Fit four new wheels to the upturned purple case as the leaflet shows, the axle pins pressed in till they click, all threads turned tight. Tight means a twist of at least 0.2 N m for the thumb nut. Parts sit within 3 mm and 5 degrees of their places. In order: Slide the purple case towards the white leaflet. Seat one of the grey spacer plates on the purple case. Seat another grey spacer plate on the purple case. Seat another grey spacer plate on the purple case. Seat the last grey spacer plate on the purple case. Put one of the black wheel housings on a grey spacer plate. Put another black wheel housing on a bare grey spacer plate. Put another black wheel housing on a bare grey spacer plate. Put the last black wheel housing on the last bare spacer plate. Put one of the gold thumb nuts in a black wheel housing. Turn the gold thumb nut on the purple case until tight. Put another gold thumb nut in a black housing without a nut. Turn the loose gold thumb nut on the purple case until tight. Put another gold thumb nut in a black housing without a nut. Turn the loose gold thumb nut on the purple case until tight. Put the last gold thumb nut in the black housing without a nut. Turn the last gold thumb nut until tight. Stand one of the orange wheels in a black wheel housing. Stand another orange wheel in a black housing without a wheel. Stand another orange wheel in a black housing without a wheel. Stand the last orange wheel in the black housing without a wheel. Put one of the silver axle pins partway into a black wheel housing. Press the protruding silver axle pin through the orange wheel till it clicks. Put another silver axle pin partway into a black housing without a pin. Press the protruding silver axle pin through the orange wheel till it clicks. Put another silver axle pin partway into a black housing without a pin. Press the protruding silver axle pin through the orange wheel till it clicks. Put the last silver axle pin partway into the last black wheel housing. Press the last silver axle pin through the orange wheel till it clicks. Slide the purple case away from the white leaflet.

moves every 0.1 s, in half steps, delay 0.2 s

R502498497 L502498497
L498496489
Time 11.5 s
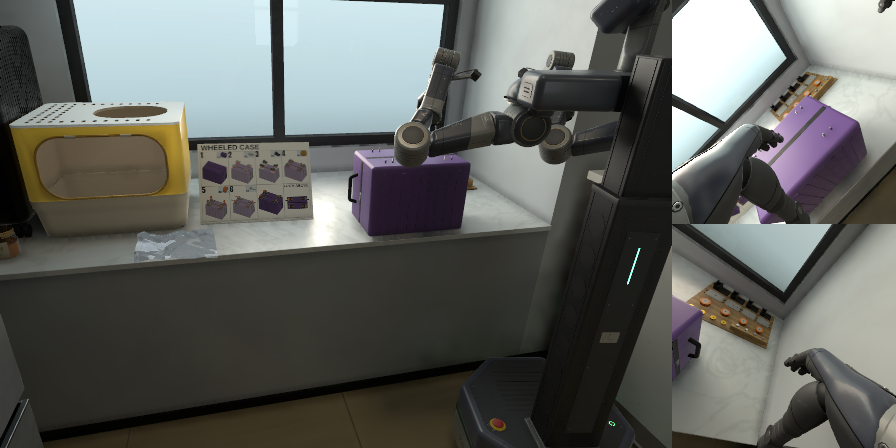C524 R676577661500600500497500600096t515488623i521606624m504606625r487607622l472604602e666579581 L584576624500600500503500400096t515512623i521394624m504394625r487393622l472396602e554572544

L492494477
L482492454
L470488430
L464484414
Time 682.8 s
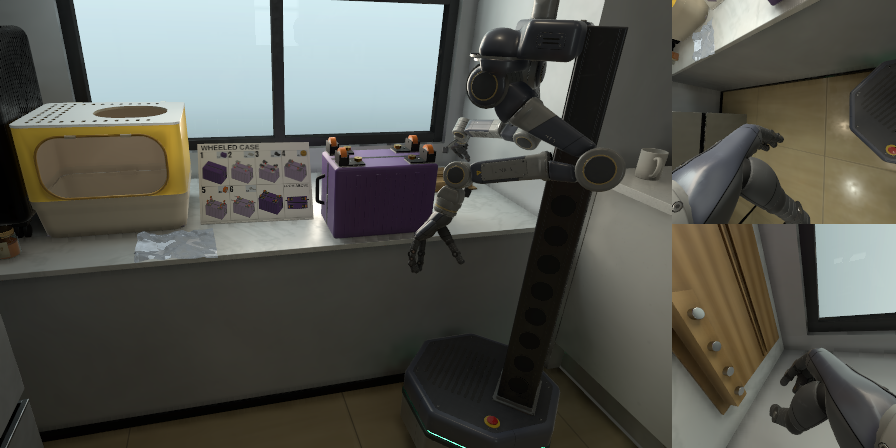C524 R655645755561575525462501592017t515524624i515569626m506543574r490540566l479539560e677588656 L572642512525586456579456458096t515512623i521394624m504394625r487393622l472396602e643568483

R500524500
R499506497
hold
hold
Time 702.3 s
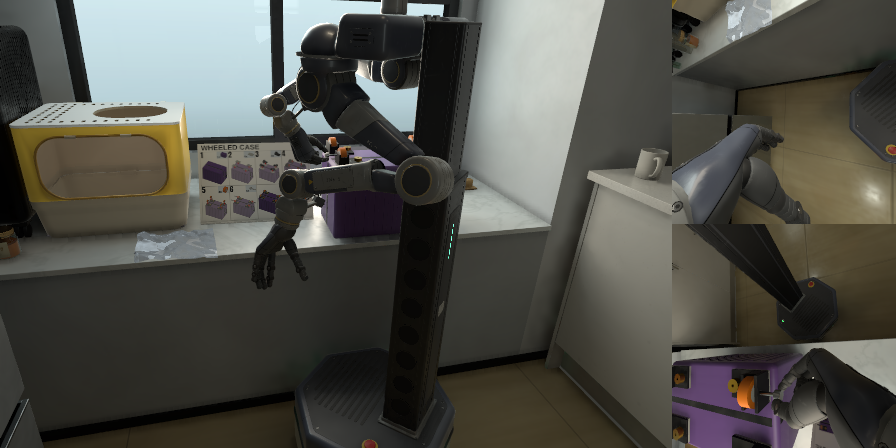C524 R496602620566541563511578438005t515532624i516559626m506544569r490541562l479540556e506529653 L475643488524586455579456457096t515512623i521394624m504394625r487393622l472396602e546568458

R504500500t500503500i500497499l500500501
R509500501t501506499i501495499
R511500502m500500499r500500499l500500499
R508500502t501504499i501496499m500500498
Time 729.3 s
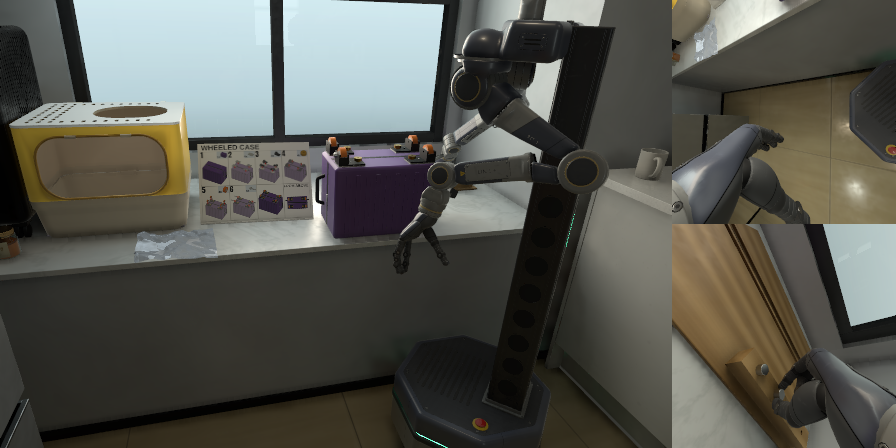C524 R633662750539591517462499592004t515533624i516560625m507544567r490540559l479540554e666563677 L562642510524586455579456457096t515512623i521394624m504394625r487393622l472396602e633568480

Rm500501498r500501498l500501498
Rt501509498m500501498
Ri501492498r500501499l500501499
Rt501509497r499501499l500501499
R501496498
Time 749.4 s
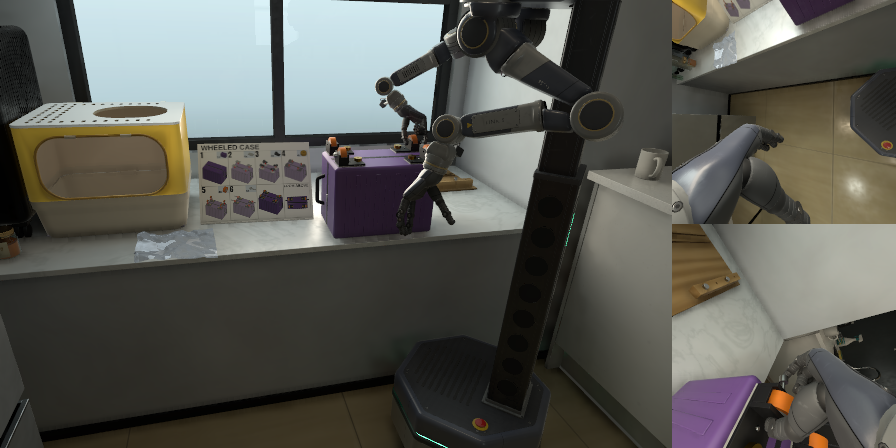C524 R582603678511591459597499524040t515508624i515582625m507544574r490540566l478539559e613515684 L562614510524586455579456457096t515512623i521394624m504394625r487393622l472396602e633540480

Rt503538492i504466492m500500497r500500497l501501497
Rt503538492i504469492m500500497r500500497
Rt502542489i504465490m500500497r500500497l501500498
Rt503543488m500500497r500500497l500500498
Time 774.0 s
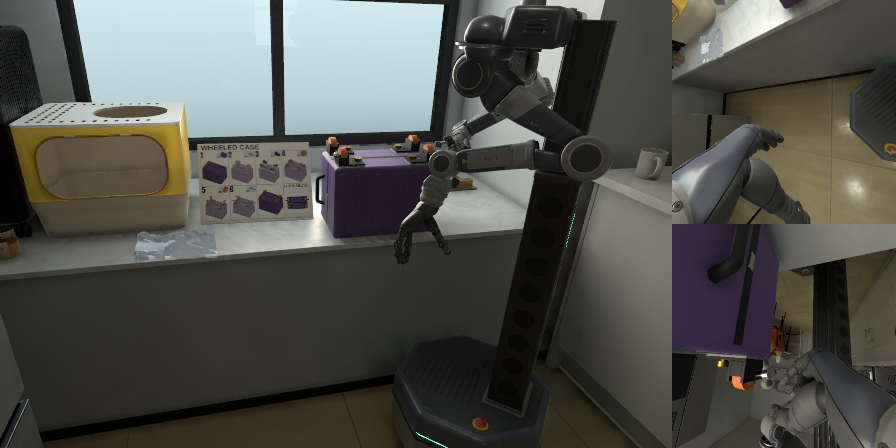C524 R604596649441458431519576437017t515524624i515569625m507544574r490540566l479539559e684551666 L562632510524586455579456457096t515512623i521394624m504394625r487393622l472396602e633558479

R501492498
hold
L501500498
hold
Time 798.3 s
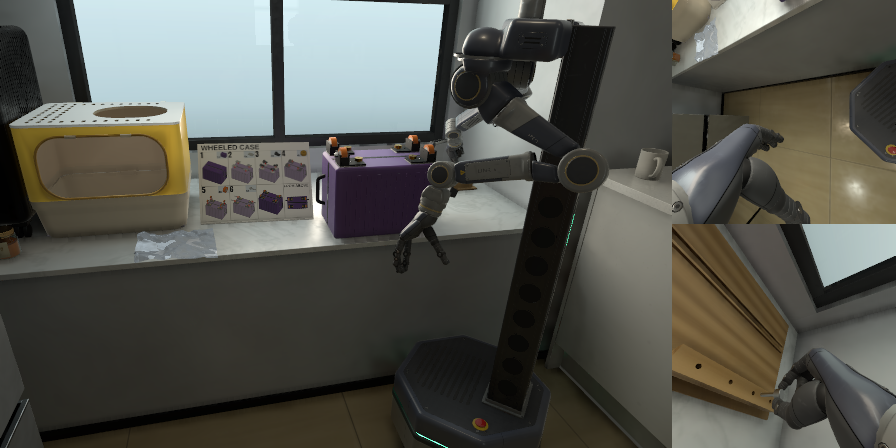C524 R645644753542591502496500600004t515533624i516560625m507545564r490542558l479541552e671550680 L562642510524586455579456457096t515512623i521394624m504394625r487393622l472396602e633568480

R501392498t500509498i501491498m500500499r500501499l500501499e528430496
R499392497t501510497i502490497e526434492
R501392498t501511497i502488496r500501498e519434492 Le500500500
R501392498t501512496i502487495e514436492
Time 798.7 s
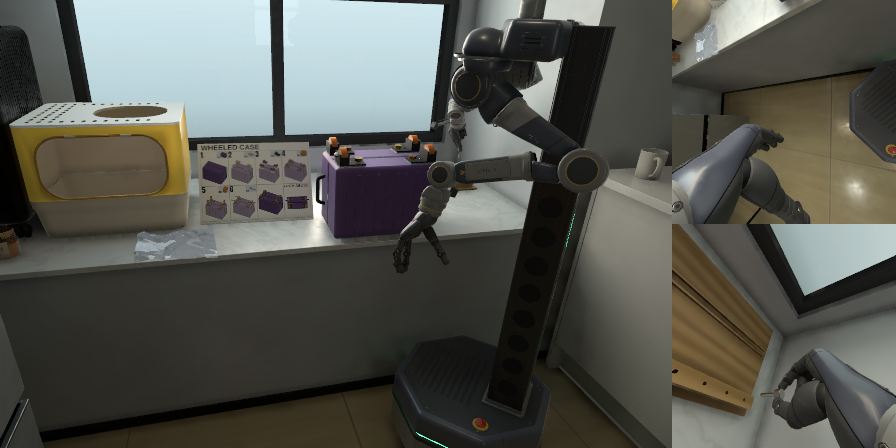C524 R645619753542591502495499600003t515534624i516560626m507545564r490543557l478542552e677535679 L562642510524586455579456457096t515512623i521394624m504394625r487393622l472396602e633567480

R499392497m500500499e511438490
R498394499e511438486
R501402498t502513496
R501414498t501511497i501490497
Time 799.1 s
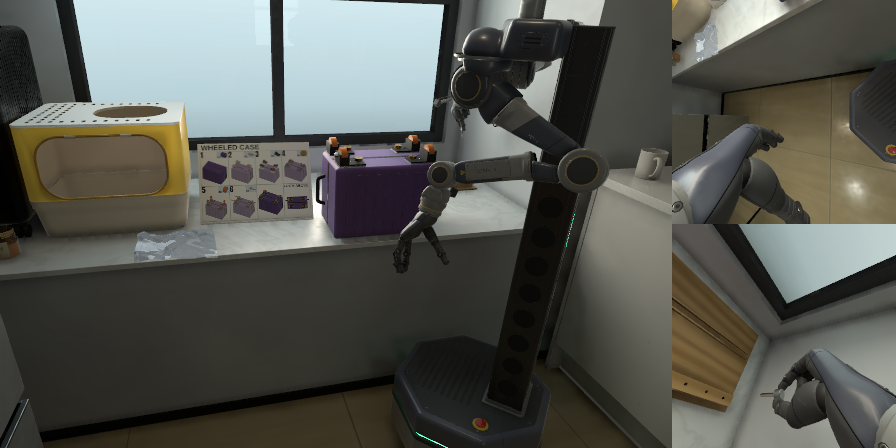C524 R645599753542591502496499600003t515534624i516559625m507545563r490543556l478542551e680521676 L562642510524586455579456457096t515512623i521394624m504394625r487393622l472396602e633568480

R499440497t501506498i501495498
R499464497t501505499i501496499m500500501
Rr500499501
R500494500m500500502l500499501
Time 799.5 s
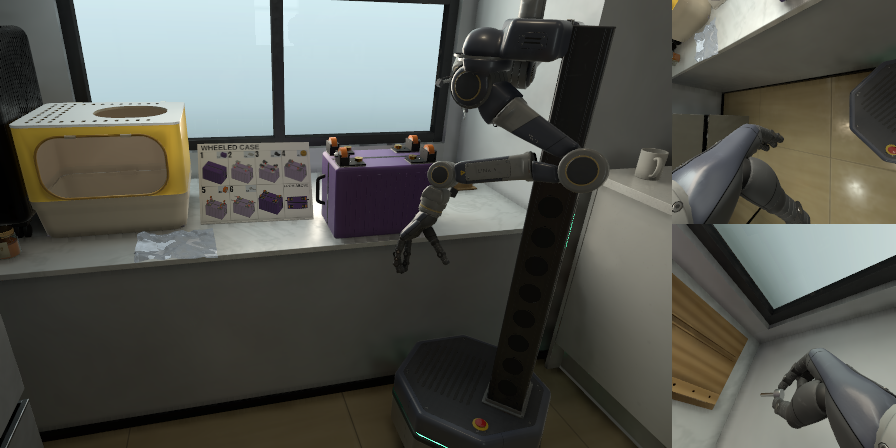C524 R645583753542591502495500600004t515534624i516560625m507545563r490543556l478542551e681514674 L562642510524586455579456457096t515512623i521394624m504394625r487393622l472396602e633568480

Rr500499501
R499498497
hold
Re504514500
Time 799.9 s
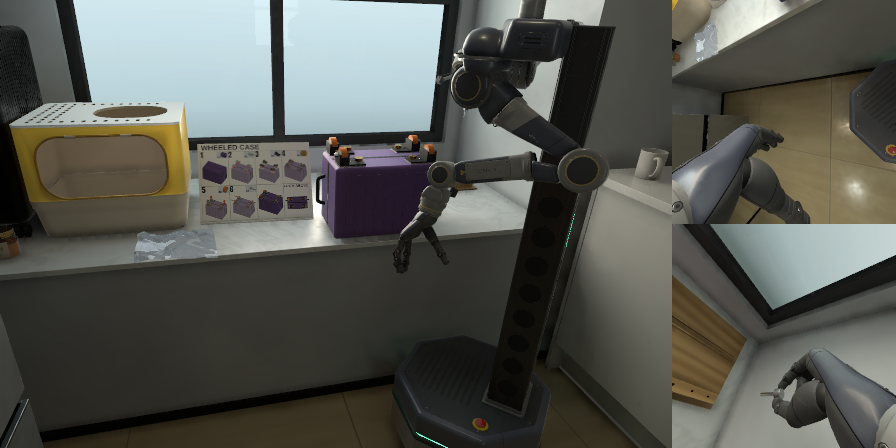C524 R645582753542591502496500600004t515534624i516561625m507545565r490542557l478541552e681514674 L562642510524586455579456457096t515512623i521394624m504394625r487393622l472396602e633568480

Re509530501
Re508534502
hold
hold
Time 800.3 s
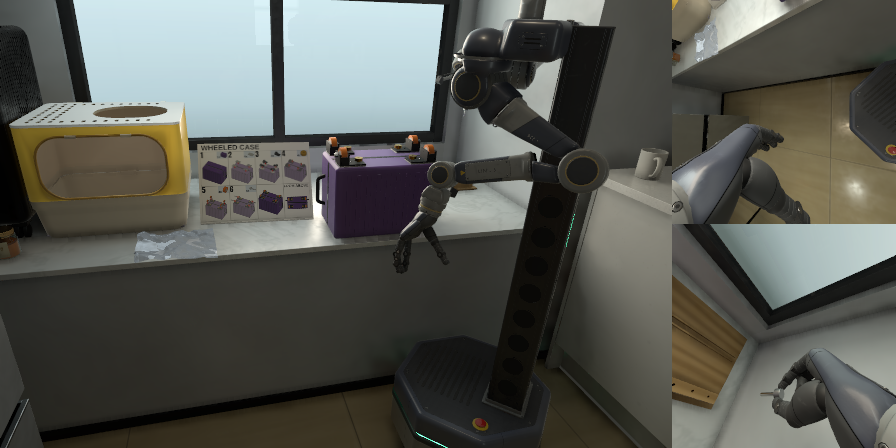C524 R645582753542591502496500600004t515534624i516561625m507545565r490542557l478541552e683519674 L562642510524586455579456457096t515512623i521394624m504394625r487393622l472396602e633568480

hold
hold
B501503499
B503508496
B505515492
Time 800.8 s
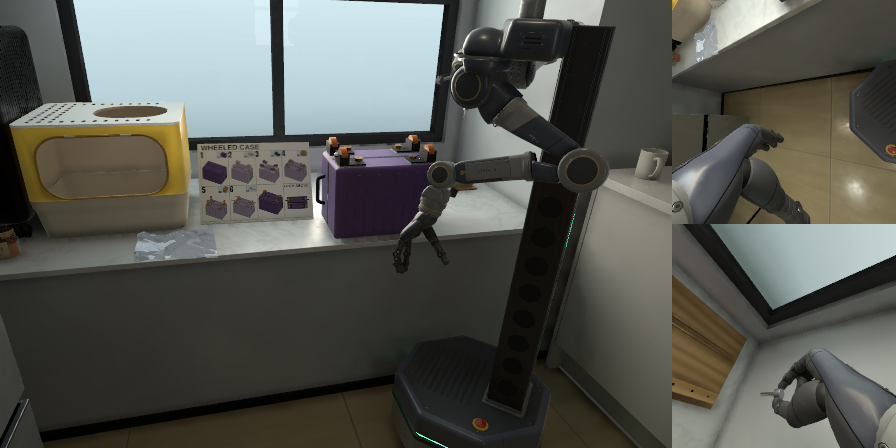C524 R645582753542591502496500600004t515534624i516561625m507545565r490542557l478541552e683520674 L562642510524586455579456457096t515512623i521394624m504394625r487393622l472396602e632568479

B507522489
B510529486
B512535483
B514540479
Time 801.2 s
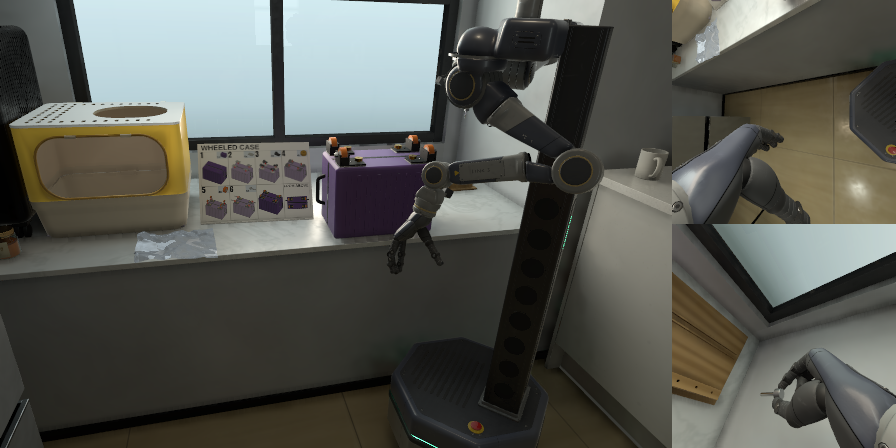C524 R645582748542591501498500600004t515534624i516561625m507545565r490542557l478541552e679519666 L555642507523586454578456455096t515512623i521394624m504394625r487393622l472396602e622567473

B516545477
B518550474
B520555472
B521559470
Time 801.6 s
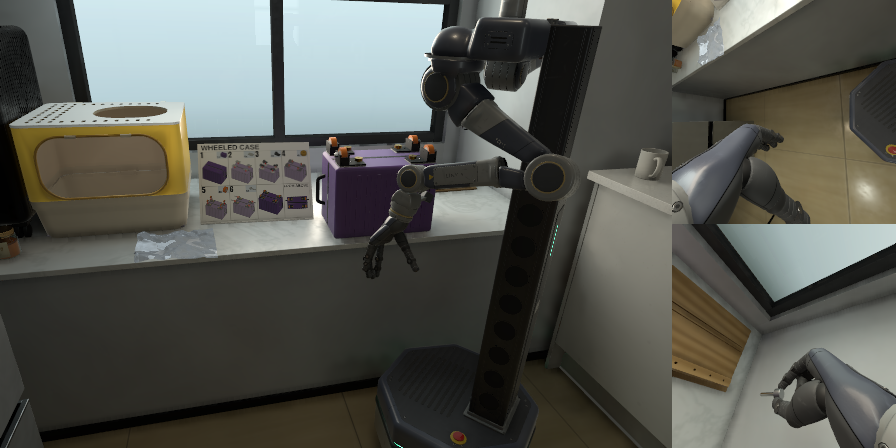C524 R642582734542591498505500600004t515534624i516561625m507545565r490542557l478541552e670519650 L537642500520586453574456450096t515512623i521394624m504394625r487393622l472396602e600567461

B522562469
B523564468
B524566467
B525567466
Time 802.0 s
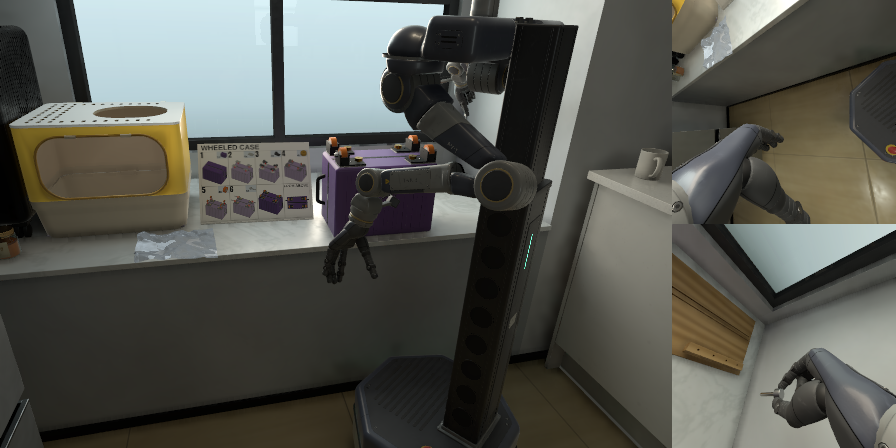C524 R636582715542591494514500599004t515534624i516561625m507545565r490542557l478541552e656519628 L510642491515586452569456443096t515512623i521394624m504394625r487393622l472396602e569567447

B525567465
B525567465
B524567466
B524565467
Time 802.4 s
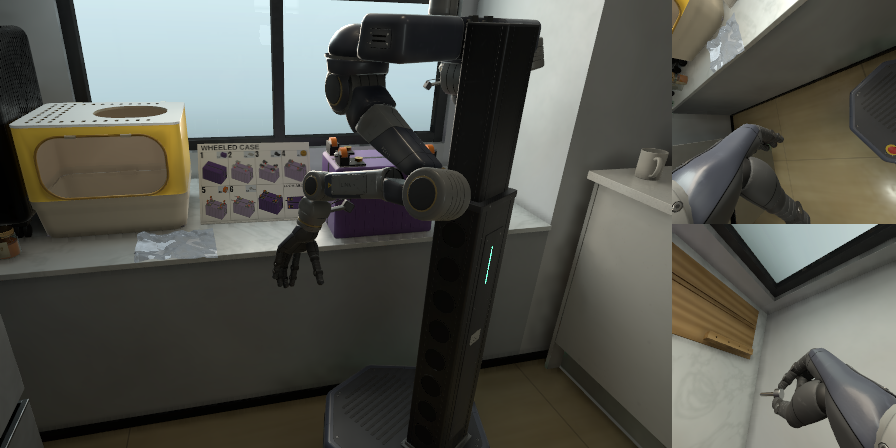C524 R627582695541591490524500597004t515534624i516561625m507545565r490542557l478541552e638520605 L478642485510586450563456436096t515512623i521394624m504394625r487393622l472396602e533568435

B523562468
B521560470
B520556472
B519552474
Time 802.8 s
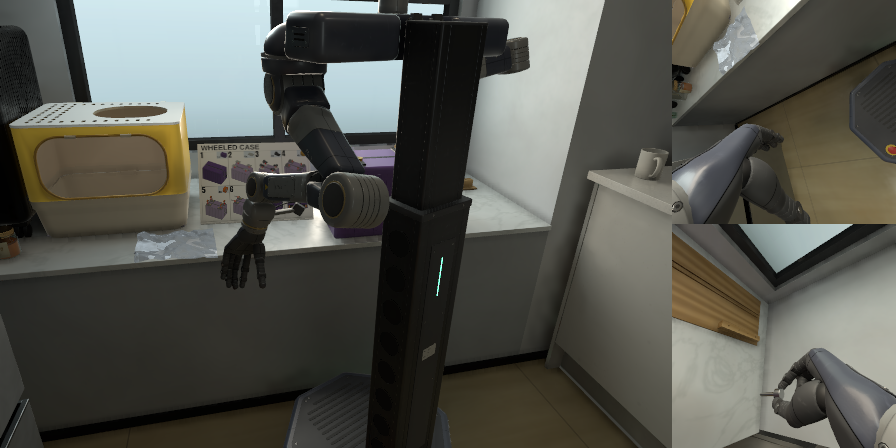C524 R615582674540591485535500594004t515534624i516561625m507545565r490542557l478541552e619520586 L445642482505586449556456430096t515512623i521394624m504394625r487393622l472396602e498568427

B517547476
B515543478
B513537481
B510531484
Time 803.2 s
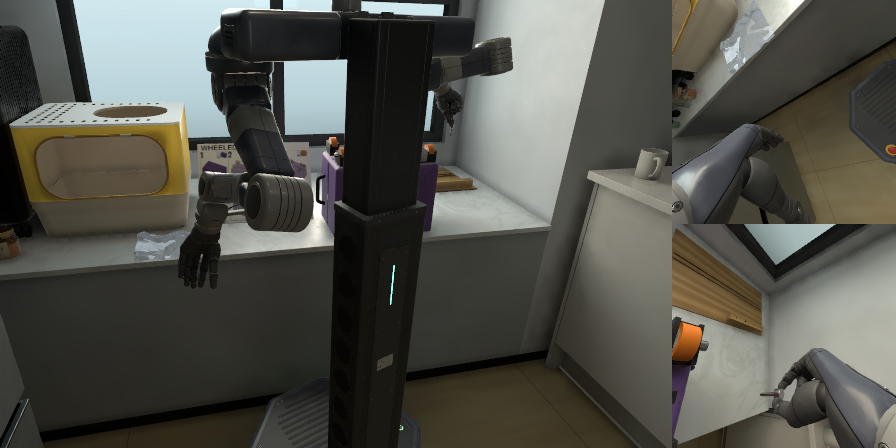C524 R607582662539590483541500591004t515534624i516561625m507545565r490542557l478541552e604520573 L424642482501586449551456426096t515512623i521394624m504394625r487393622l472396602e470568423

B508524488
B506518491
B504511495
hold
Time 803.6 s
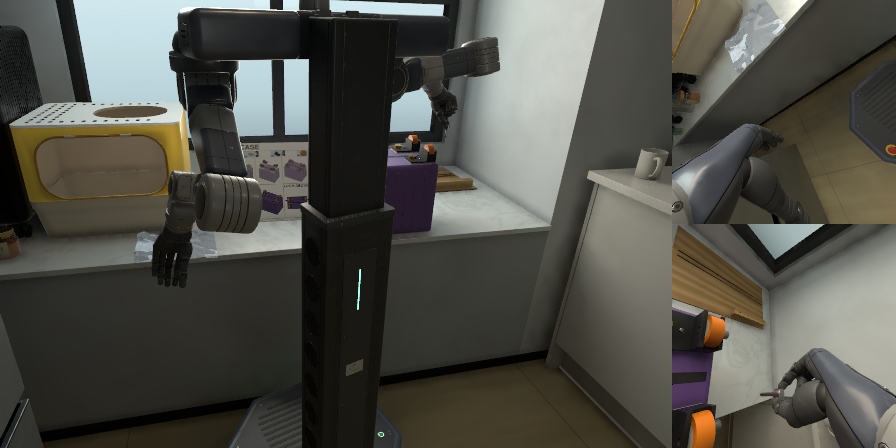C524 R601582654538590481545500589004t515534624i516561625m507545565r490542557l478541552e595520567 L410642483499586449547456424096t515512623i521394624m504394625r487393622l472396602e456568422

hold
hold
hold
hold
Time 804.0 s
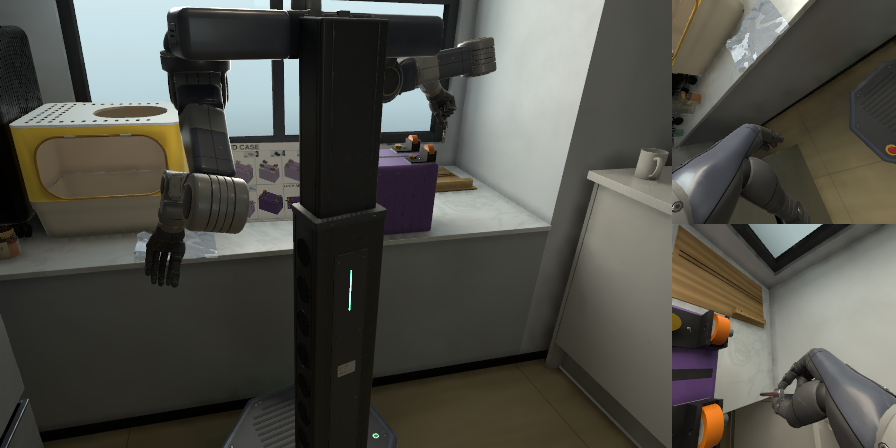C524 R601582653538591481546500589004t515534624i516561625m507545565r490542557l478541552e594520566 L409642483499586449547456424096t515512623i521394624m504394625r487393622l472396602e455568422

hold
hold
hold
hold
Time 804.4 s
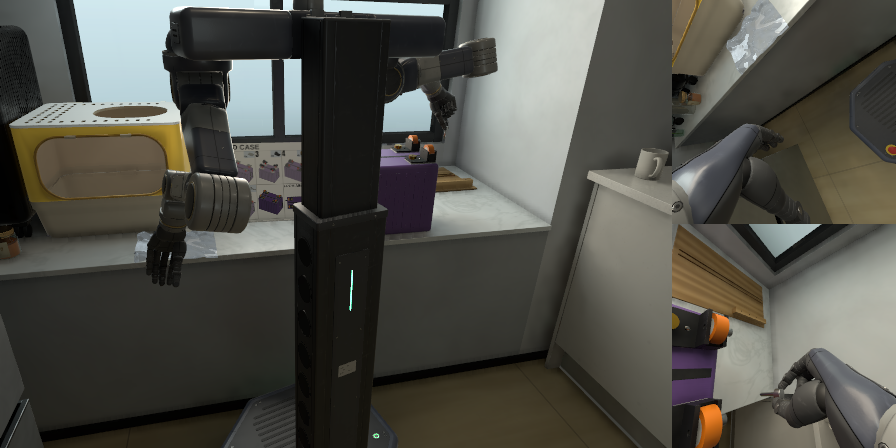C524 R601582653538591481546500589004t515534624i516561625m507545565r490542557l478541552e595519566 L409642483499586449547456424096t515512623i521394624m504394625r487393622l472396602e455567422

R486488498496496498500
R470478497492492494500
R440468499486484488500
R414464500478478482500
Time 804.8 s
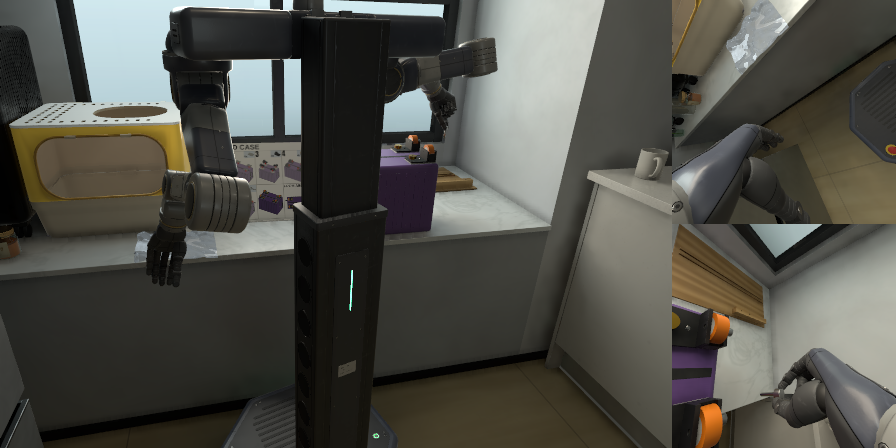C524 R599581653539590480544501590004t515534624i516561625m507545565r490542557l478541552e594518567 L409642483499586449547456424096t515512623i521394624m504394625r487393622l472396602e455567422

R396470500473472475500i501494498
R386480500471468471500t501507498i501492498e453490567
R380486497473468469500t501509497i501491497m500500499r500501499l501501499e446506573
R378492497475468467500t501510497i501490497e438512575
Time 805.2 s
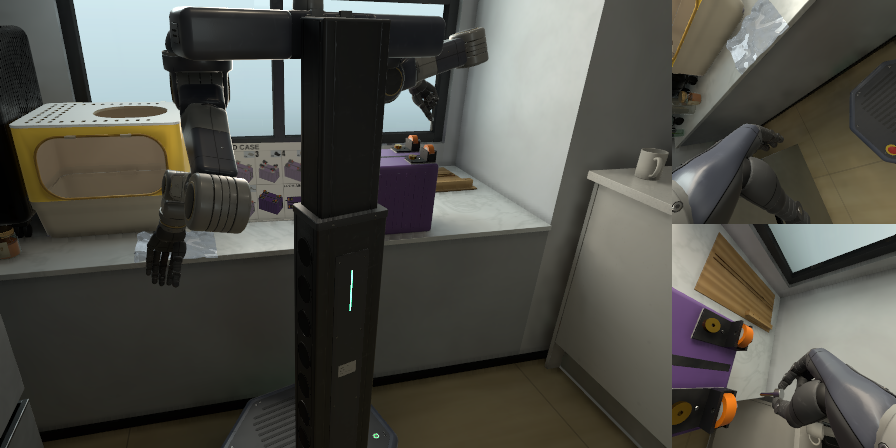C524 R581574653557578474528511595004t515534624i516560625m507545565r490542557l478541552e586513579 L409642483499586449547456424096t515512623i521394624m504394625r487393622l472396602e455568422

R378496495475466465500t501511496i501489496e428518577
R380500493477466464500t502513496i502487496m500500499e418514572
R380504493481468462500t501512496
R382508494483468462500t501510497i502490497
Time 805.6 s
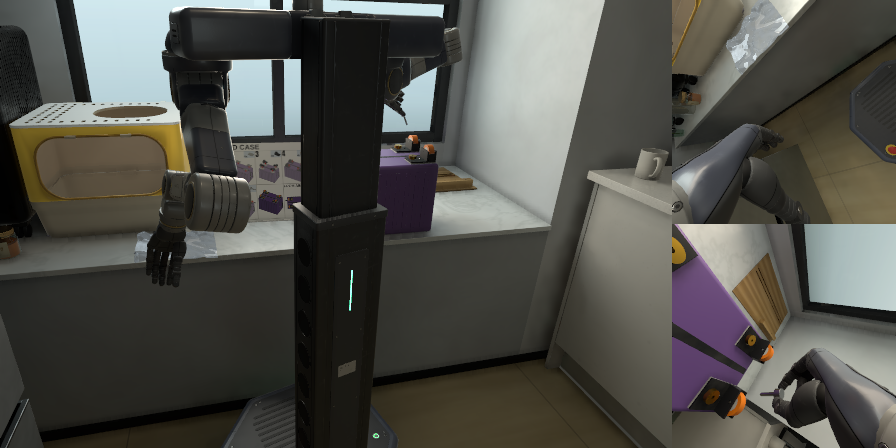C524 R556572653580556479508525596003t515534624i516560625m507545564r490543556l479542551e570516595 L409642483499586449547456424096t515512623i521394624m504394625r487393622l472396602e455567422

R384510492485468462500t501509497i501491497
R384516492489468462500t500504499i500495499
R384522492491466460500m499500501e379520535
R384526492493466458500r500500501l500500501e371526525
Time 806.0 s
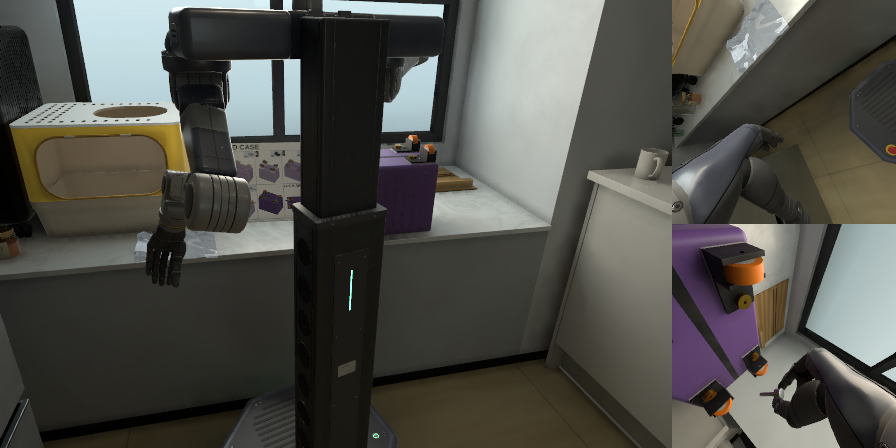C524 R530573653596528495494537593003t516534624i516560625m507545563r490543556l479542551e547520607 L409642483499586449547456424096t515512623i521394624m504394625r487393622l472396602e455567422

R384532492497466458500i501495498m500500502e372536513
R388542492499466460500r500499501l500499501e378544501
R396550492501468462500e388556492
R404560492503470464500t501507498i501493498e398570480
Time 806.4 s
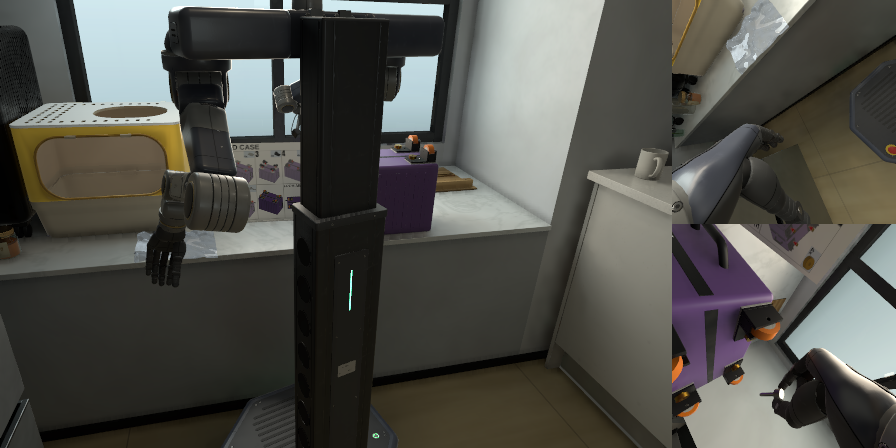C524 R502580653597493522483545588004t515534624i516560625m507544565r490543557l478541552e520527610 L408642483499586449547456424096t515512623i521394624m504394625r487393622l472396602e455567422

R420572494503474470500t501510497i502490497m500500499r499501499e415578474
R438582497505478476500t501512496i502488496l500501499e427578466
R464578499502486484500t501513496i502487496m500500498e451568469
R490558502502492492500r500500499e478554478
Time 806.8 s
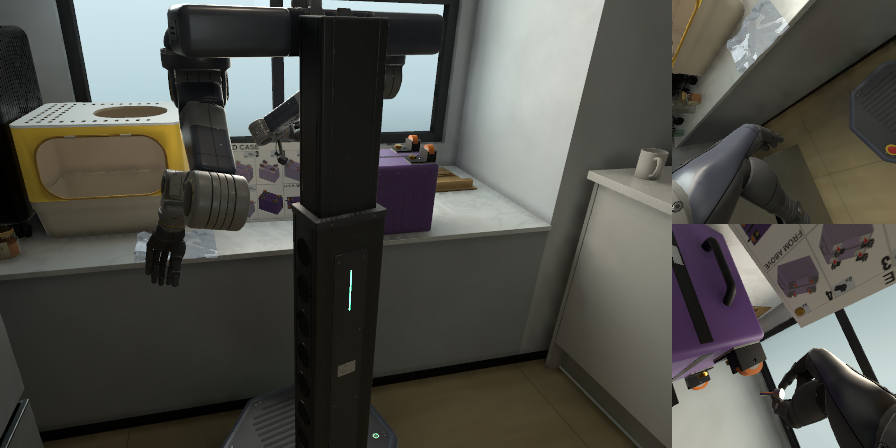C524 R483595652587470540478548585003t516534624i516560625m507545564r490543557l478541552e500544605 L408642483499586449547456424096t515512623i521394624m504394625r487393622l472396602e455568422

R512536502e510536494
R522516502t501510497i501489497e524516504
R522504502498498500500t500506498i500494498
R514500502t500504499i500495498m500500501
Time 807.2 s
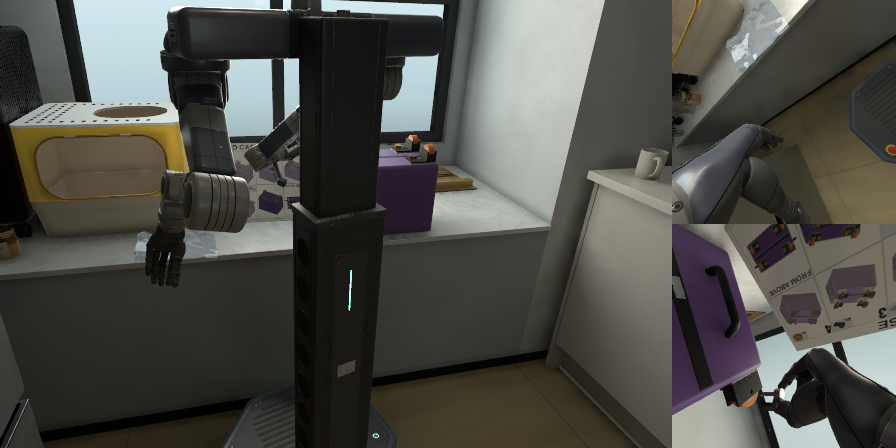C524 R483603653584466542477548585003t515535624i516560625m507545563r490543556l478542551e499552602 L408642483499586449547456424096t515512623i521394624m504394625r487393622l472396602e455567421

Ri501495498r500500501l501500501
Rm500500502l501499501
hold
hold
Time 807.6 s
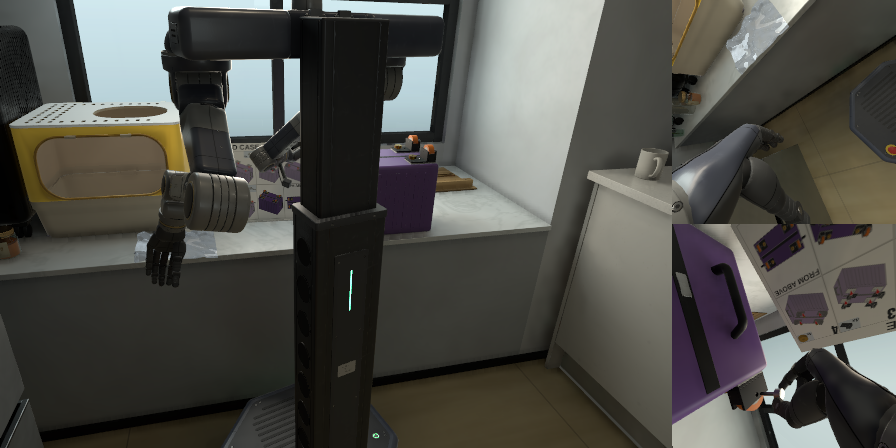C524 R485603654584467543476549584004t515534624i516560625m507544564r490543557l478542552e501551603 L409642483499586449547456424096t515512623i521394624m504394625r487393622l472396602e455567422

R502498498
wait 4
R504500498
hold
hold
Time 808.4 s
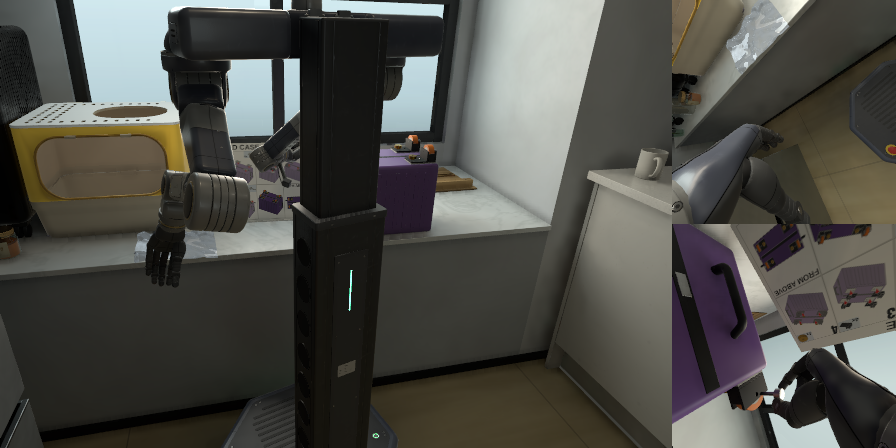C524 R485603653584467543476549584004t515534624i516560625m507544565r490543557l478541552e501551603 L408642483499586449547456424096t515512623i521394624m504394625r487393622l472396602e455567422

hold
R504500498502498496500
R506500498504496492500
R508500498504494490500
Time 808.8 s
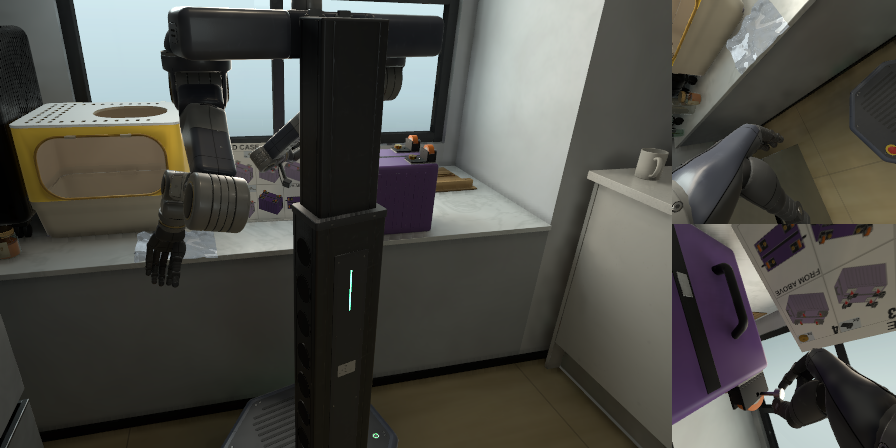C524 R485604653583465543476549584004t515534624i516560625m507544565r490543557l478541552e501552603 L408642483499586449547456424096t515512623i521394624m504394625r487393622l472396602e455567422

R508502500504494492500e508512500
Re508510500
R502500498
hold
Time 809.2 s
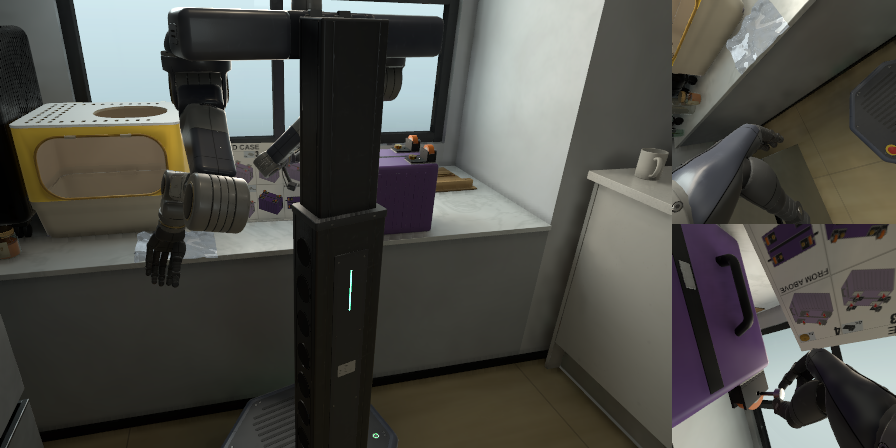C524 R487604654580460545476548585004t515534624i516560625m507544565r490543557l478541552e502554603 L409642483499586449547456424096t515512623i521394624m504394625r487393622l472396602e455568421

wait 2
R502498500500500498500
Re508506498
R502498500
hold
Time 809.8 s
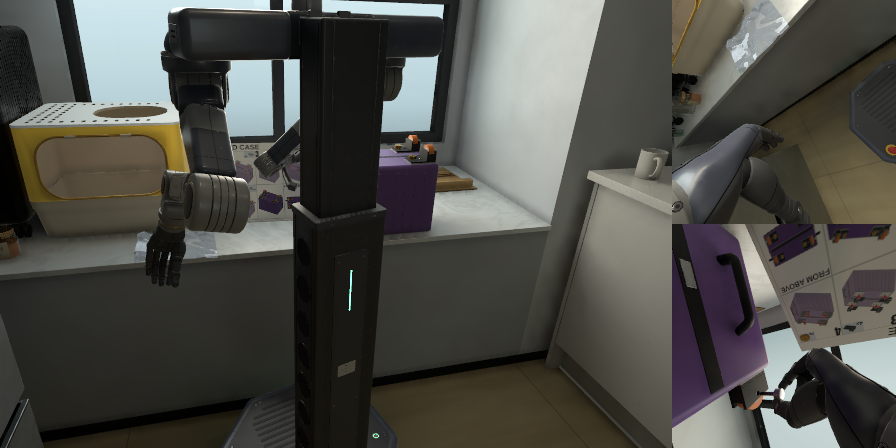C524 R486604654579459545476548585004t515534624i516560625m507544565r490543557l478541552e503554603 L408642483499586449547456424096t515512623i521394624m504394625r487393622l472396602e455567422

hold
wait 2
R504498500
R506498500
R506498500
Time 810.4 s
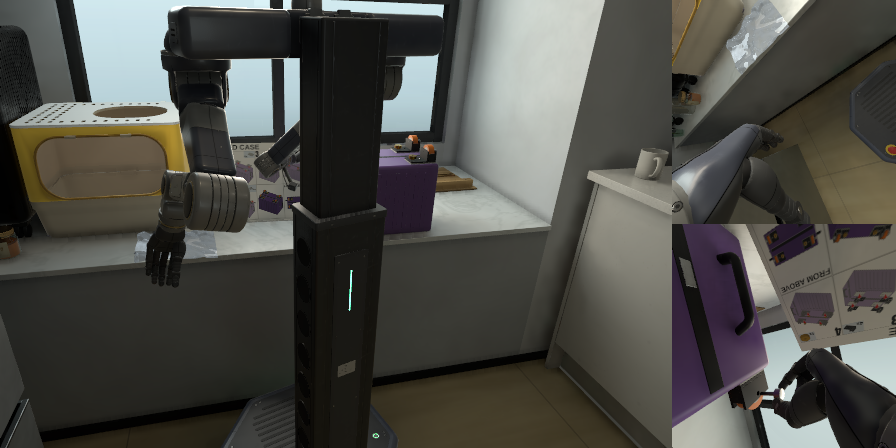C524 R487604654579459545476548585004t515534624i516560625m507544565r490543557l478541552e503554603 L408642483499586449547456424096t515512623i521394624m504394625r487393622l472396602e455567422

R506498500
hold
R504498498
R504498498
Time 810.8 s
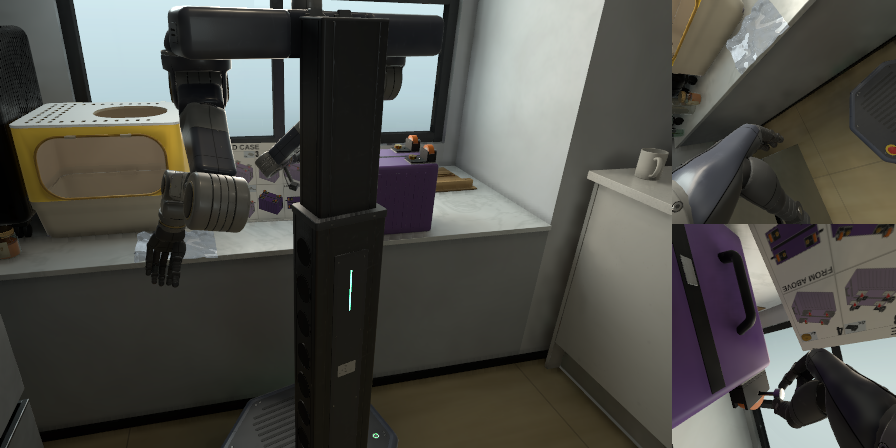C524 R488603654579459545476548585004t515534624i516560625m507544565r490543557l478541552e504554603 L408642483499586449547456424096t515512623i521394624m504394625r487393622l472396602e455567422

R506498500
hold
hold
hold
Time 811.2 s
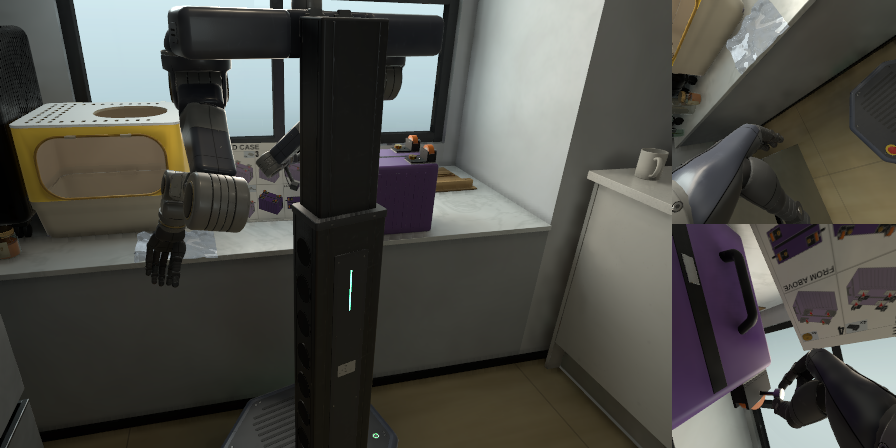C524 R488603654579459545476548585004t515534624i516560625m507544565r490543557l478541552e505554603 L408642483499586449547456424096t515512623i521394624m504394625r487393622l472396602e455567422

R504500498
R508500500
R508498500
R508498500
R508498500
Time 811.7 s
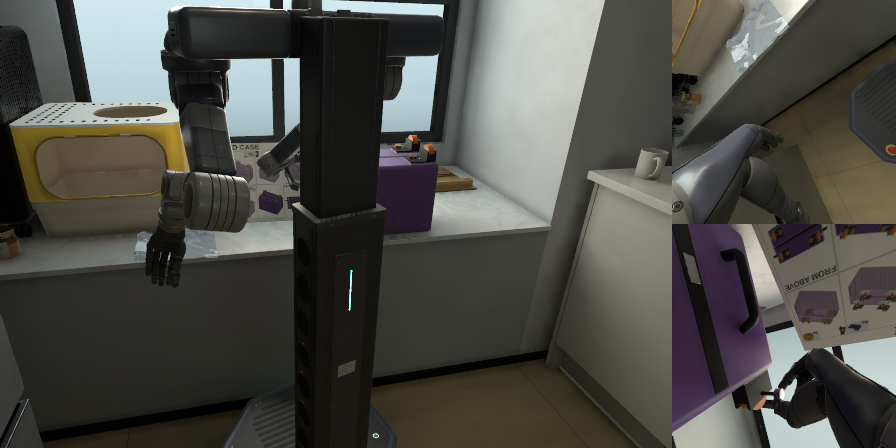C524 R489603655579459545476548585004t515534624i516560625m507544565r490543557l478541552e505554604 L408642483499586449547456424096t515512623i521394624m504394625r487393622l472396602e455567422

R508498500e514504502
R506498500e516508502
R506500498e514510500
R506498500500500500500
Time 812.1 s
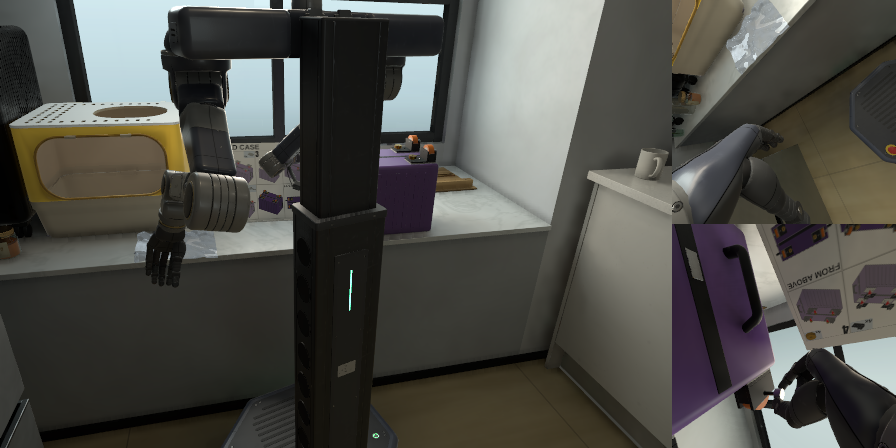C524 R490603655579459546476548584004t515534624i516560625m507544565r490543557l478541552e508555604 L408642483499586449547456424096t515512623i521394624m504394625r487393622l472396602e455567422

Rt501507498
Rt501508497i501493498m500500499
R502500498t501509497i501492498r500500499l500501499
Rt501507498i501493498
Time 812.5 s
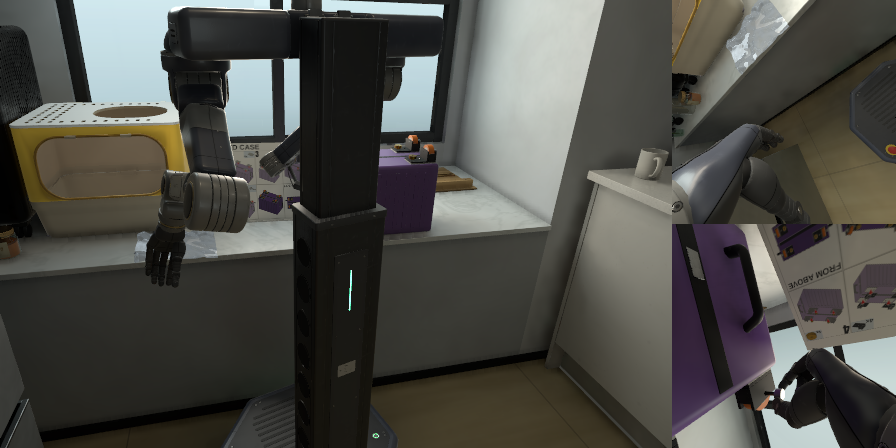C524 R491603655579459546476548584003t515534624i516560625m507544565r490543557l478541552e509555604 L408642483499586449547456424096t515512623i521394624m504394625r487393622l472396602e455567422

Rt500502500i500497500l501500500
R502498498500500502500t500499501i500501500m500500501r500500501l500499501
Rt500497500i500502499
Rt500496500i500503500
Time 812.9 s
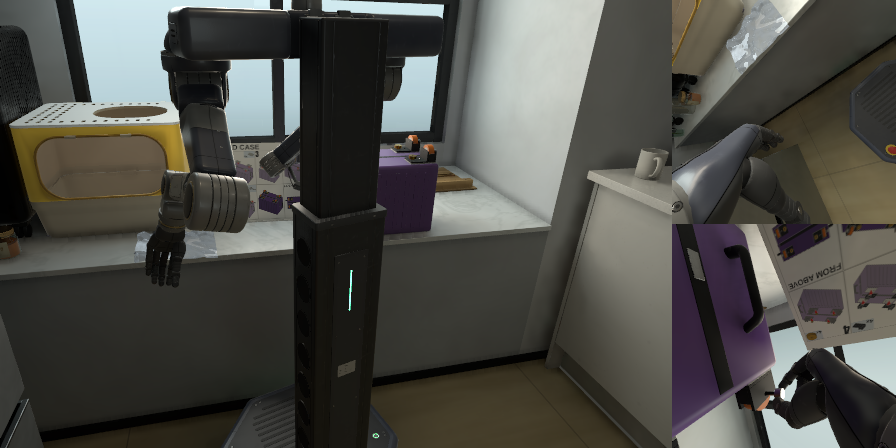C524 R491603655579459546476548584004t515534624i515561626m507544564r490543557l479541552e509555604 L408642483499586449547456424096t515512623i521394624m504394625r487393622l472396602e455567422

R500500498t500495500i500504500
R496500498t500494500i500506500m500499503r500498503l501499502
R490502494500500498500t500495500m499499505r500498504l501499504
R484502492m499499506r500499502
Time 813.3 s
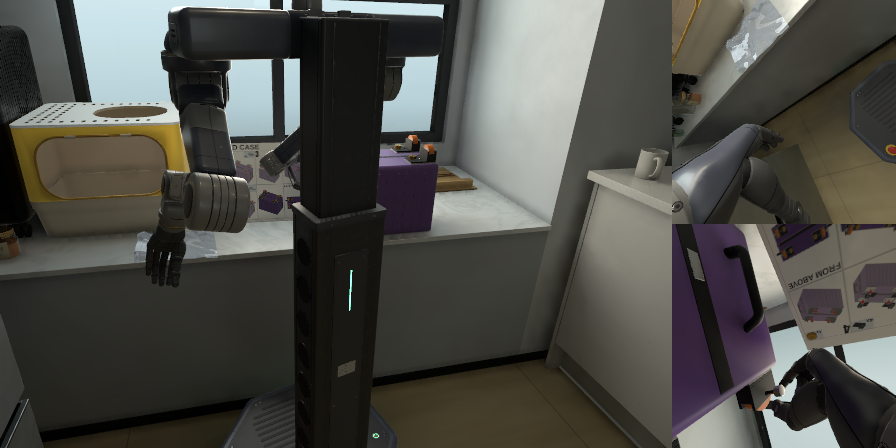C524 R491604655580460546476548584011t515529624i516565625m507544565r490542558l478541553e508555604 L409642483499586449547456424096t515512623i521394624m504394625r487393622l472396602e455567422

R480504490i499501500m500500506r500500502
R478504490t500499500m500500502r500500502l500500502
R480502492m500500502
R486502494m500500502r500500502l500500502
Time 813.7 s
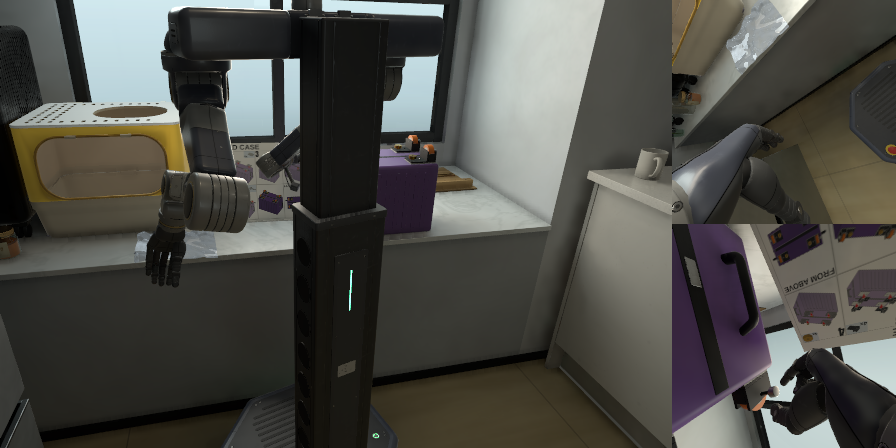C524 R487604653579459546476548584016t515525624i515569625m506543572r490541562l479540556e505557602 L408642483499586449547456424096t515512623i521394624m504394625r487393622l472396602e455567422

R494502496r500500502
Rr500500502
Rr500500502l501500501
hold
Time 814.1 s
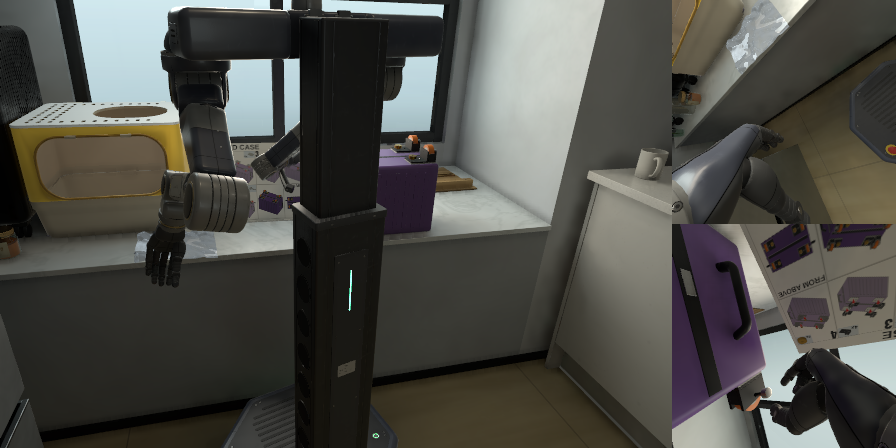C524 R484605653579459546476548584016t514525624i515569625m507543574r490541565l478539559e503558601 L408642483499586449547456424096t515512623i521394624m504394625r487393622l472396602e455567422

R502496498t500494500i500505500
R502486498498498504500t500486500i500514500
R504474498494496510500t500479500i500521500
R508460500488492520500t500480500i500519500
R510452500481488530500
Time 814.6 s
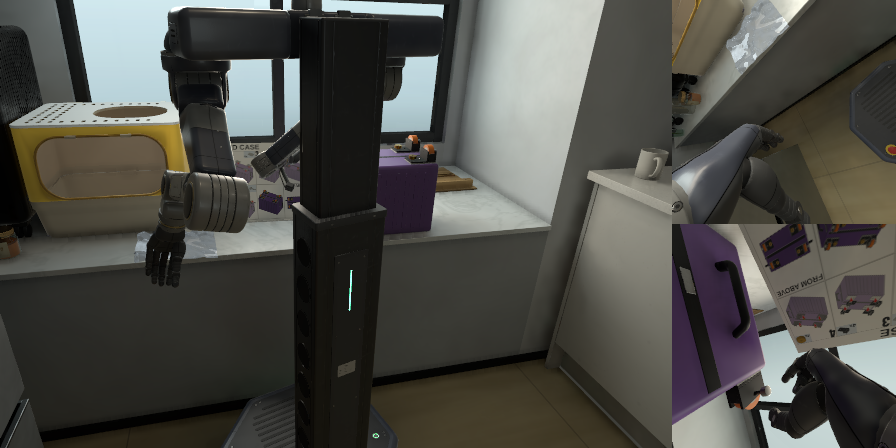C524 R484602652580463548473549583036t514512624i515583625m507543574r490541566l479539559e505555603 L408642483499586449547456424096t515512623i521394624m504394625r487393622l472396602e455567422

R514452500475486537500e581430532
R516460500471484541500e592436522
R516468500469482541500i500501500e604444512
R516472500467482539500
